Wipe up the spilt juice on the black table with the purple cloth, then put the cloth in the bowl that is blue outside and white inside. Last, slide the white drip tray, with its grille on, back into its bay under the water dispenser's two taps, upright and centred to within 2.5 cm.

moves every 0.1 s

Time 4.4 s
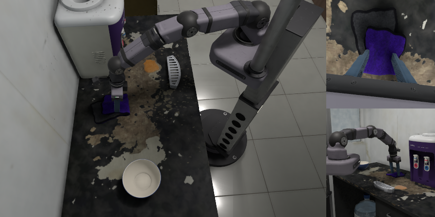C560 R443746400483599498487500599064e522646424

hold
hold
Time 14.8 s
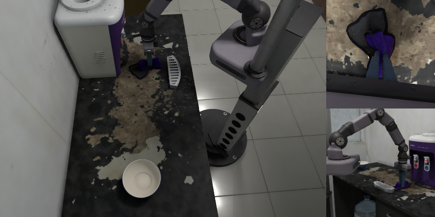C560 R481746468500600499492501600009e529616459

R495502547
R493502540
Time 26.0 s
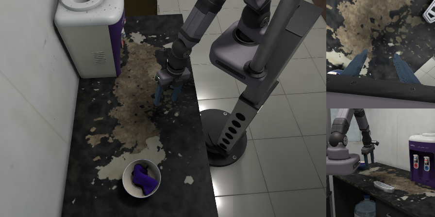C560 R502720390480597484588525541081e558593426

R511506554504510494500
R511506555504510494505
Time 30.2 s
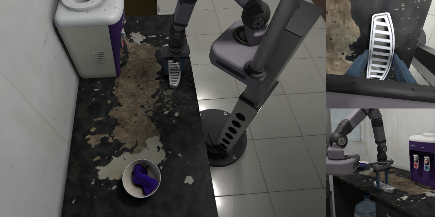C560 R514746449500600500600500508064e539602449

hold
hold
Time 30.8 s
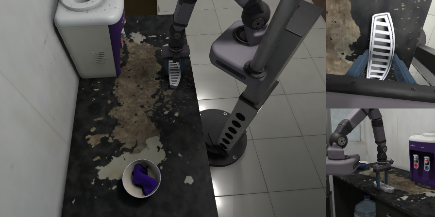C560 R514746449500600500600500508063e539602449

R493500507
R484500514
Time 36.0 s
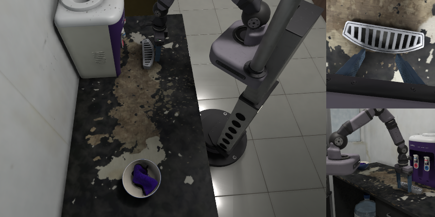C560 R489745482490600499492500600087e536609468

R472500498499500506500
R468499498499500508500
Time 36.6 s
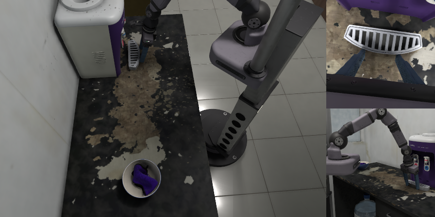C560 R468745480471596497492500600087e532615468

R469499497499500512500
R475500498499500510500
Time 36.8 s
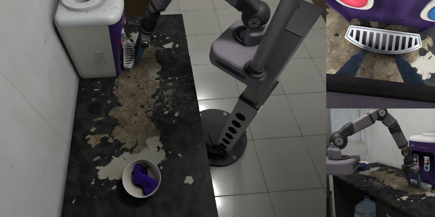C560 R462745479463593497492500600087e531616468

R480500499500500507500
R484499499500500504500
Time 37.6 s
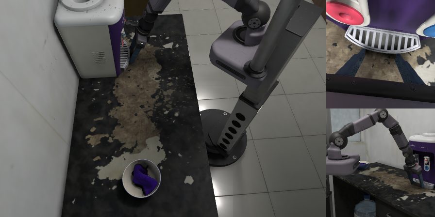C560 R456745479459591497492500600087e529619468

R510495500500499497500
R522491501500499493500
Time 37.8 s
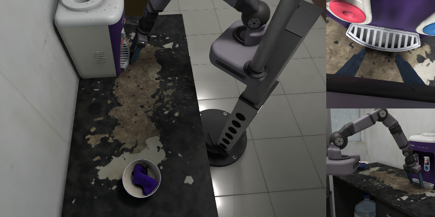C560 R459743479462592497491500600087e530618468

R532484503501500490500
R537477504501500487500
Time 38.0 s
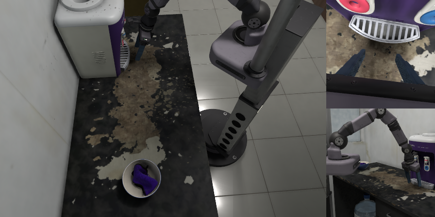C560 R466739480469595497491500600087e533613467

R538470504501500486500
R538465504502500485500
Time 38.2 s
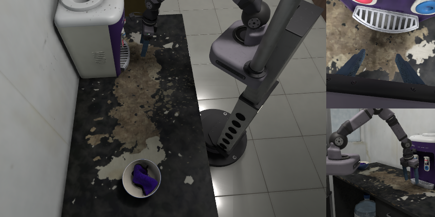C560 R474732480479598498491500600087e537607466

R532468504502500486500
R524475503501500489500
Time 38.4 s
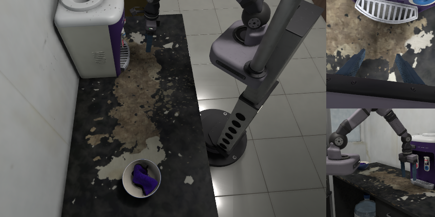C560 R480725481488599499491500600087e541603465

R514486502501500493500
R505495501
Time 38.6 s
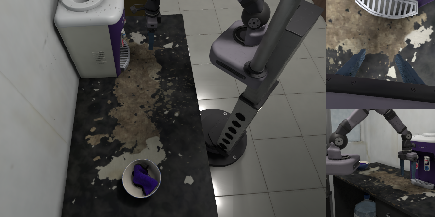C560 R483723482492600500491500600087e543601464

hold
R500500499
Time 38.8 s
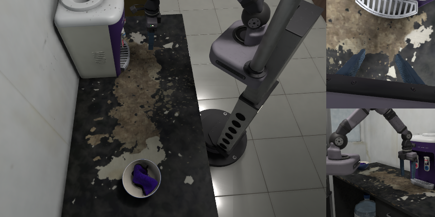C560 R483723482492600500491500600087e543601464

hold
hold
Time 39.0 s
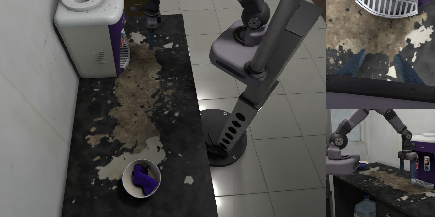C560 R483723481492600500491500600087e543601464

hold
hold
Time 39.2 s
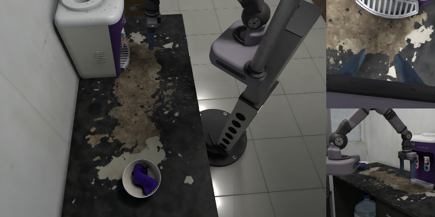C560 R483723481492600500491500600087e543601464

hold
hold
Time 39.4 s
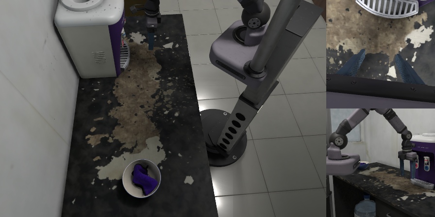C560 R483723481492600500491500600087e543601464

hold
hold
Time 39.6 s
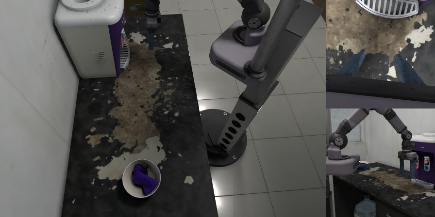C560 R483723481492600500491500600087e543601464

hold
hold
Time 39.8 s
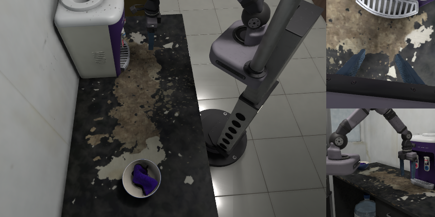C560 R483723481492600500491500600087e543601464

hold
hold
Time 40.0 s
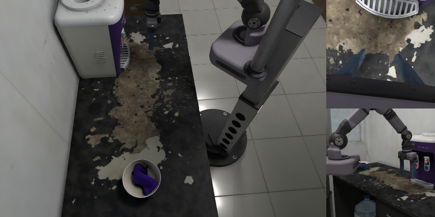C560 R483723481492600500491500600087e543601464

done
